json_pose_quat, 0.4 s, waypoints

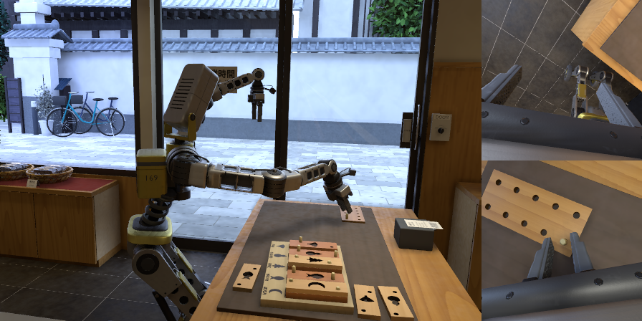R 692 -126 902, 50 14 -85, 26 -97 0, 26. L 432 376 1220, 0 0 -100, 0 -100 0, 110. Base. Camera -35 -1646 1403, 19 96 -19, 98 -19 2
{"right": {"position": [0.692, -0.126, 0.902], "rotation": [0.036, -0.955, -0.126, -0.267], "gripper": 0.026}, "left": {"position": [0.432, 0.376, 1.220], "rotation": [0.000, -1.000, 0.000, 0.000], "gripper": 0.110}, "base": [0.000, 0.000, 0.000]}

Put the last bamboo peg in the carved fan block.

{"right": {"position": [0.693, -0.126, 0.882], "rotation": [0.037, -0.954, -0.127, -0.270]}}
